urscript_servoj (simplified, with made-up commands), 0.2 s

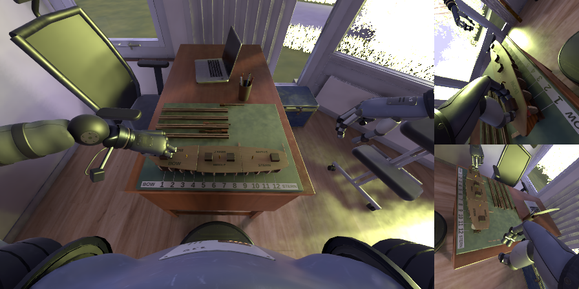R joints 108 100 -90 121 113 -73 -26, 384 -368 252, 0 0 -100, 65 76 0, 20, tips 15 29 125, 23 64 126, 7 65 126, -10 40 66, -21 39 60. L joints 110 75 -124 134 94 -35 -44, 401 187 124, 31 -2 -95, -1 100 -2, 23, tips 15 -23 124, 23 -62 126, 6 -62 125, -10 -43 56, -22 -42 51. Torso joints 605. Base. Head 0 54. Camera 133 1 567, 58 0 -82, 0 -100 0
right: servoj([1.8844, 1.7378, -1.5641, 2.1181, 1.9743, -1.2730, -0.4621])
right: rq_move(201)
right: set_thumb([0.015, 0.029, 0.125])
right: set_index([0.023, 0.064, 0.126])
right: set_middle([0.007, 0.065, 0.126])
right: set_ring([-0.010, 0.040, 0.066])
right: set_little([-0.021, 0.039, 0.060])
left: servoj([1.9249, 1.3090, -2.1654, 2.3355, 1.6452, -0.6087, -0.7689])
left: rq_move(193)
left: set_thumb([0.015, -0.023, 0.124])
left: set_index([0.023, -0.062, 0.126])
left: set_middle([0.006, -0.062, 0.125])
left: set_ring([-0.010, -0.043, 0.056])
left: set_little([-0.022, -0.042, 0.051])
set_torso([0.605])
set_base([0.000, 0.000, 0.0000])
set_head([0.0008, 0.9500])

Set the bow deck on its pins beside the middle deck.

right: rq_move(203)
left: servoj([1.9156, 1.3075, -2.1681, 2.3315, 1.6385, -0.6009, -0.7717])
left: rq_move(234)
left: set_thumb([0.016, -0.037, 0.121])
left: set_index([0.022, -0.055, 0.124])
left: set_middle([0.006, -0.055, 0.122])
left: set_ring([-0.010, -0.042, 0.056])
left: set_little([-0.021, -0.042, 0.051])
set_base([0.000, 0.000, -0.0002])
